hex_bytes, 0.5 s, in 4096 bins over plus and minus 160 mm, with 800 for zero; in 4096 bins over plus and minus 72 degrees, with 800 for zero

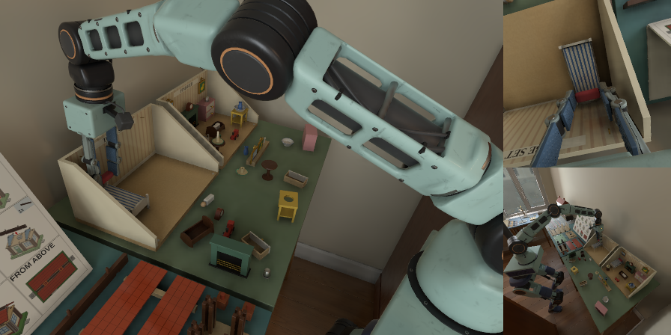R -277 449 566, -7 100 2, -33 0 -94, 43. Base. Camera 557, 6 58 81, 100 -10 0

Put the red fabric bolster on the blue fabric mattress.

7CC813867805801817B90800800800
